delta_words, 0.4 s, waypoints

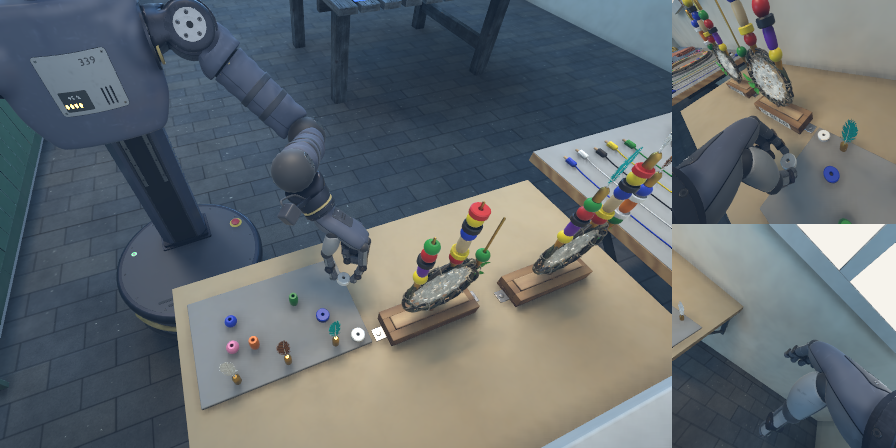R -515 327 170, 0 100 0, 41 0 -91, 96, tips 15 -12 123, 21 106 124, 4 106 125, -13 107 122, -28 104 102. L 25 572 344, -5 94 -34, -99 0 14, 12, tips 15 -27 124, 15 -63 126, 7 -44 70, -9 -40 62, -21 -39 56. Base. Camera 1362, 1 77 64, 100 -2 0

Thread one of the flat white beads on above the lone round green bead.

R right 1 near 1t500500500 L right 60 up 80 tipaway 0 close 12t500496499i500504499m500500499r500500499l500499499 B500500501
